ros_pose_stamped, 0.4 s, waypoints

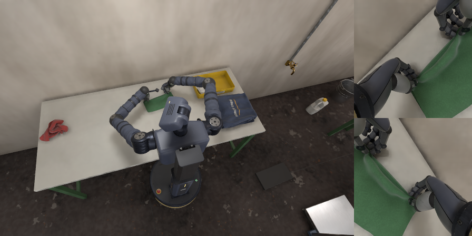R 634 -73 829, -18 -9 -98, 89 40 -20, 4, tips 15 41 123, 21 59 125, 4 60 125, -13 55 122, -27 57 109. L 601 111 829, -20 1 -98, -98 7 20, 2, tips 17 -42 122, 21 -59 125, 4 -59 124, -13 -55 122, -28 -57 109. Base. Camera -368 184 2170, 47 -18 -87, -28 -96 5
right_pose: {position: {x: 0.6337, y: -0.0728, z: 0.8287}, orientation: {x: -0.539, y: -0.836, z: 0.086, w: 0.055}}
right_gripper: {position: 0.0040}
right_thumb: {thumb_x: 0.0145, thumb_y: 0.0405, thumb_z: 0.1229}
right_index: {index_x: 0.0210, index_y: 0.0589, index_z: 0.1247}
right_middle: {middle_x: 0.0042, middle_y: 0.0601, middle_z: 0.1247}
right_ring: {ring_x: -0.0128, ring_y: 0.0551, ring_z: 0.1218}
right_little: {little_x: -0.0273, little_y: 0.0570, little_z: 0.1095}
left_pose: {position: {x: 0.6005, y: 0.1108, z: 0.8290}, orientation: {x: 0.679, y: -0.727, z: -0.071, w: 0.068}}
left_gripper: {position: 0.0023}
left_thumb: {thumb_x: 0.0170, thumb_y: -0.0418, thumb_z: 0.1222}
left_index: {index_x: 0.0208, index_y: -0.0592, index_z: 0.1246}
left_middle: {middle_x: 0.0037, middle_y: -0.0590, middle_z: 0.1242}
left_ring: {ring_x: -0.0128, ring_y: -0.0551, ring_z: 0.1218}
left_little: {little_x: -0.0276, little_y: -0.0569, little_z: 0.1090}
base: {forward: 0.0000, left: 0.0000, turn_left: 0.000}

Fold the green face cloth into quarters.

right_pose: {position: {x: 0.6386, y: -0.0707, z: 0.8305}, orientation: {x: -0.541, y: -0.838, z: 0.065, w: 0.039}}
right_gripper: {position: 0.0173}
right_thumb: {thumb_x: 0.0147, thumb_y: 0.0271, thumb_z: 0.1240}
right_index: {index_x: 0.0214, index_y: 0.0659, index_z: 0.1248}
right_middle: {middle_x: 0.0041, middle_y: 0.0671, middle_z: 0.1249}
right_ring: {ring_x: -0.0118, ring_y: 0.0634, ring_z: 0.1208}
right_little: {little_x: -0.0283, little_y: 0.0683, little_z: 0.1095}
left_pose: {position: {x: 0.6065, y: 0.1101, z: 0.8306}, orientation: {x: 0.680, y: -0.729, z: -0.052, w: 0.052}}
left_gripper: {position: 0.0173}
left_thumb: {thumb_x: 0.0152, thumb_y: -0.0277, thumb_z: 0.1245}
left_index: {index_x: 0.0211, index_y: -0.0663, index_z: 0.1259}
left_middle: {middle_x: 0.0036, middle_y: -0.0671, middle_z: 0.1253}
left_ring: {ring_x: -0.0118, ring_y: -0.0634, ring_z: 0.1208}
left_little: {little_x: -0.0286, little_y: -0.0682, little_z: 0.1090}
base: {forward: 0.0001, left: 0.0000, turn_left: 0.000}
